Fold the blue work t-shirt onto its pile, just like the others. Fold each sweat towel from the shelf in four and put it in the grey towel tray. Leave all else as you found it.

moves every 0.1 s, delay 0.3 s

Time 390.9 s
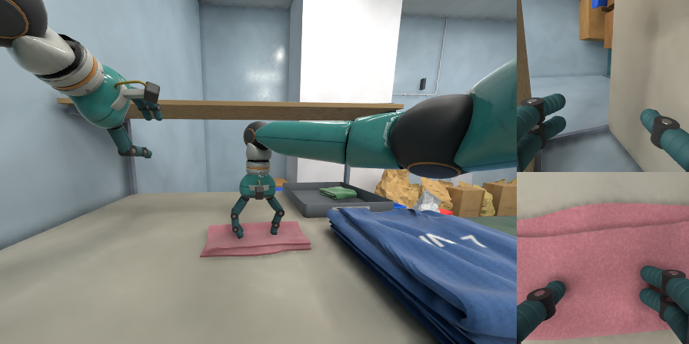C509 R497554354499600500401499489069t500456646i512543647m488542646e553499302 L442495343497541591503591459070t500544645i512457647m488457646e391516261 E494509

R500503500t500499499
R500503500
R500504500m500501501
Rt500501500m500500501
Rt500506500i500496500m500496500
Rt500512500i500492500m500492500
R501504500t500515499i500489499m500489499
R501504500t500515499i500488499m500488499
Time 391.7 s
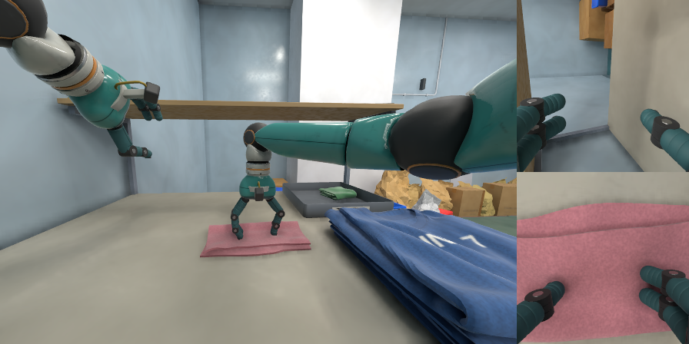C509 R497554354498600500401498489068t500456645i512542647m488542647e553499302 L442495343497541591503591459070t500544645i512457647m488457646e391516261 E494509

Ri500490499m500490499
hold
Rt500500501i500498500m500498500
Rt500494501i500504501m500503501
Rt500491501i500506501m500506501
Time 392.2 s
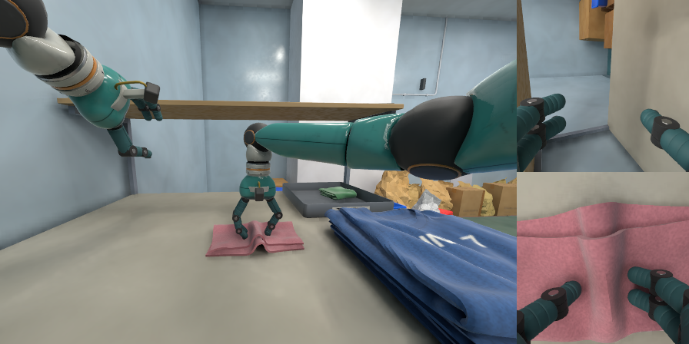C509 R497555354498600500401498489039t500473644i512529646m488529646e553499302 L442495343497541591503591459070t500544645i512457647m488457646e391516261 E494509

Rt500491501i500507501m500507501
Rt500491501i500507501m500507501
Rt500492502m500506501
Ri500505501m500505501
Rt500498500i500501500m500501500
R501505500t500506499i500495499m500495499
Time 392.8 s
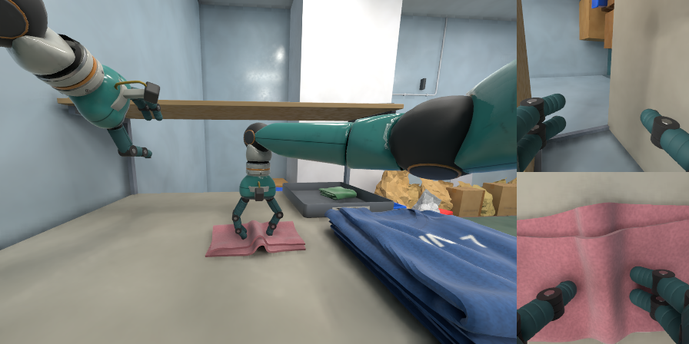C509 R497555354498600500401498489052t500465645i512534646m488534646e553499302 L442495343497541591503591459070t500544645i512457647m488457646e391516261 E494509

Rt500512498i500490499m500490499
Rt500517497i500487498m500487498
Rt500515497i500488498m500488498
Rt500510498i500491499m500491499
Rt500504500
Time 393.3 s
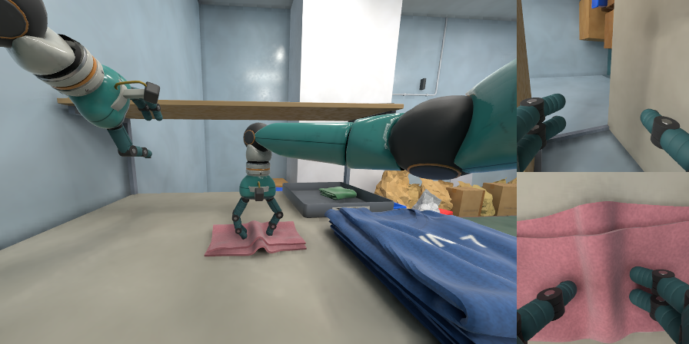C509 R497555354498600500401498489039t500473644i512529646m488528645e553499302 L442495343497541591503591459070t500544645i512457647m488457646e391516261 E494509

Rt500500502i500498501m500498501
Rt500498502
R501504500i500500501m500500501
R501505500t500498501m500500501
Rt500497501i500501501m500501501
Rt500495502i500503501m500503501
Rt500493502i500504501m500505501
R501504500t500493502i500505501
Rt500492502i500505501m500506501
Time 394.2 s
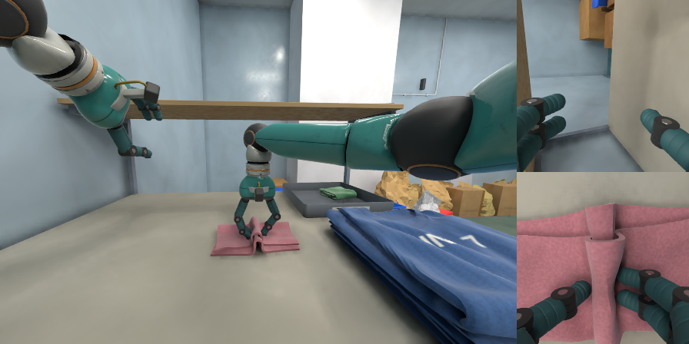C509 R497555354498600500401498488025t500479644i512521645m488521645e553499302 L442495343497541591503591459070t500544645i512457647m488457646e391516261 E494509

Rt500496501i500502501m500503501
Rt500502500i500498500m500499500
Rt500507499i500495500m500495500
Rt500511497i500491498m500491498
Rt500511497i500491498m500491498
Rt500510497i500491498m500491498
Rt500507498i500493499m500493499
Rt500507498i500493499m500493499
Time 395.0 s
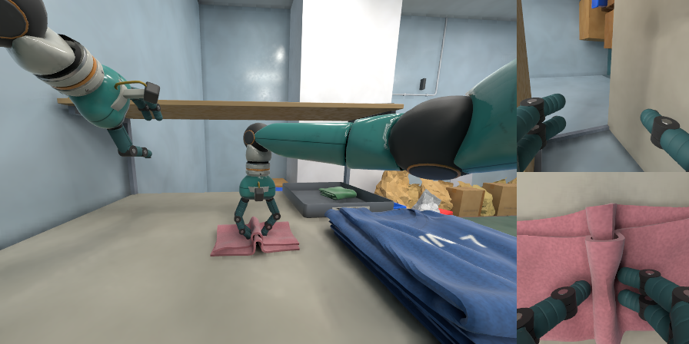C509 R497555354498600500401498489017t500484643i512518645m488518645e553499302 L442495343497541591503591459070t500544645i512457647m488457646e391516261 E494509

R501504500
Rt500505499i500495499m500496499
Rt500506499i500494499m500495500
R501505500t500508498i500493498m500493499
Rt500509497i500492498m500492498
Rt500510496i500491497m500492497
R502505500m500492497
R502504500
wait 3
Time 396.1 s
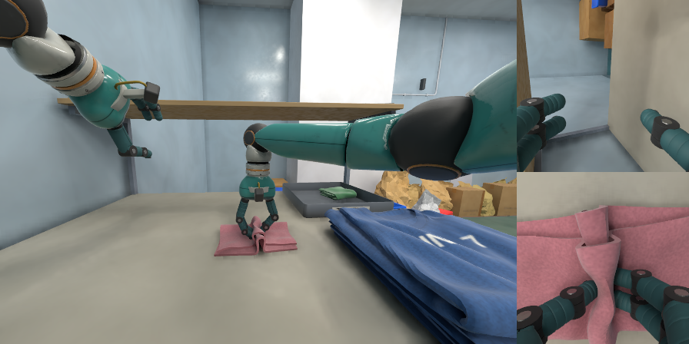C509 R497555354498600500401498488008t500488643i512514645m488513645e553499302 L442495343497541591503591459070t500544645i512457647m488457646e391516261 E494509

R501505500i500491497
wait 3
R501504500
hold
hold
R501499500
R501494500
R501489500
R500484500
R500482500
R500482500
R500481500
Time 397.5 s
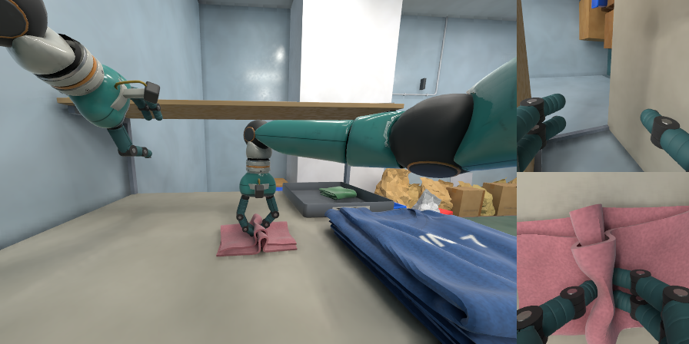C509 R497551354499600500401499489007t500488643i512513645m488513645e553497303 L442495343497541591503591459070t500544645i512457647m488457646e391516261 E494509

R500480500500501500500
R501481500500504500500
R501483500501507501500
R501483501502509501500
R502482502503511500500
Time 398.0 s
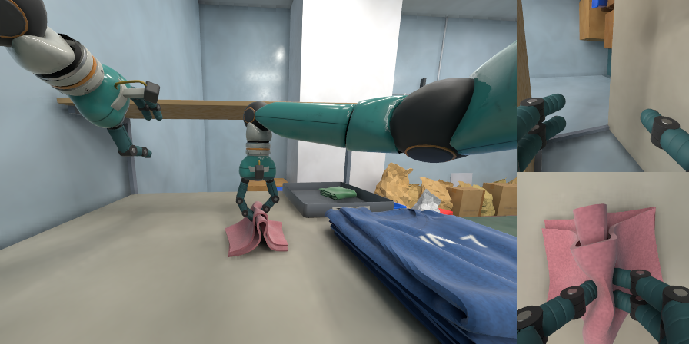C509 R497541354498600500401498490007t500488643i512513645m488513645e554493304 L442495342497541591503591459070t500544645i512457647m488457646e391516261 E494509

R503482502503512500500
R504483502503512500500
R504484503503512500500
R504485504504512501500
R505487504504512501500
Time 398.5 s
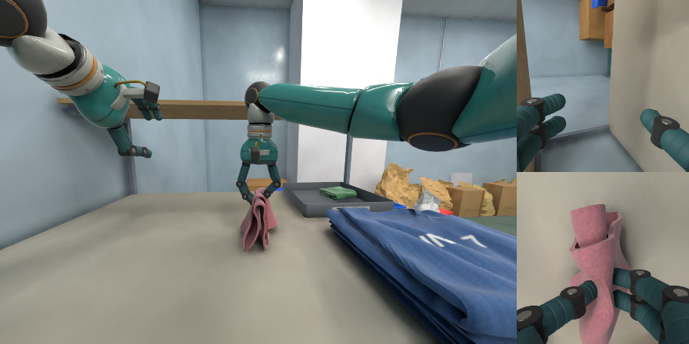C509 R499531354498600505400497509007t500489643i512513645m488513645e556490305 L442495343497541591503591459070t500544645i512457647m488457646e391516261 E494509

R505490504503513500500
R505491504503513501500
R505492503504512502500
R505494503505511502500
R505494503505511503500
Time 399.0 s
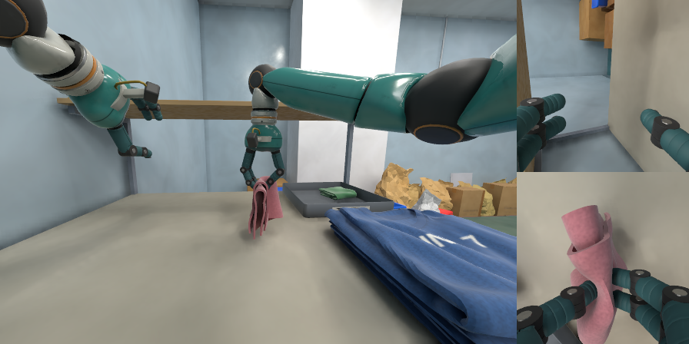C509 R501524357499599512405495532007t500489643i512513645m488513645e559488305 L442495343497541591503591459070t500544645i512457647m488457646e391516261 E494509

R506495504505511504500m500492497
R506495504505511504500
R506495503505511504500
R506495503505511504500
R506495504505511504500
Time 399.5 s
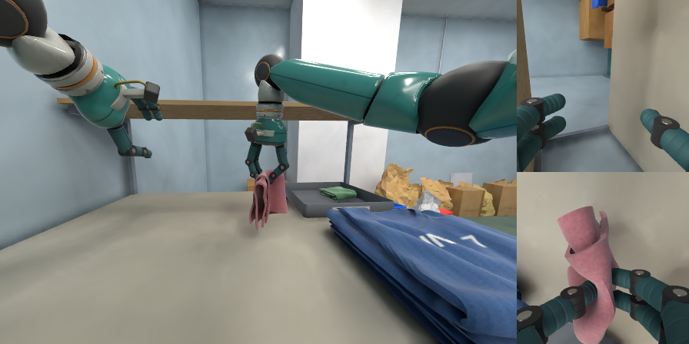C509 R504520359496598522415486550007t500489643i512513645m488513645e564490305 L442495343497541591503591459070t500544645i512457647m488457646e391516261 E494509

R506495504505511504500
R507497504505511504500
R507497505505511504500
R507496505505511504500e510501499
R508497505505511504500
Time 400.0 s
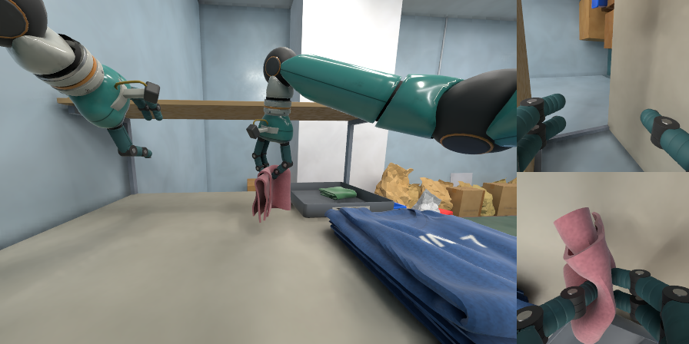C509 R507518361494595532428474564007t500489643i512513645m488513645e568492304 L442495343497541591503591459070t500544645i512457647m488457646e391516261 E494509

R509498506505511504500
R509498506505511504500
R510499507506511504500
R510499508506511504500
R511500508505511504500
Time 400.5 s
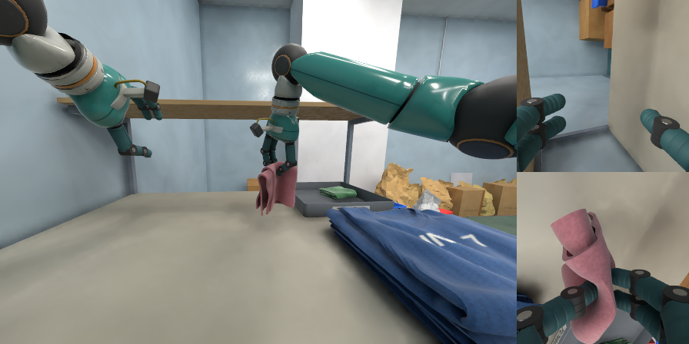C508 R513515364495590543447461576007t500489643i512513645m488513645e574493301 L443494342497541591503591459070t500544645i512457647m488457646e392515261 E494509

R512500510506510504500
R515500513507508505500
R518500516508507506500
R522501521509508507500
R523501524509508507500t500509496
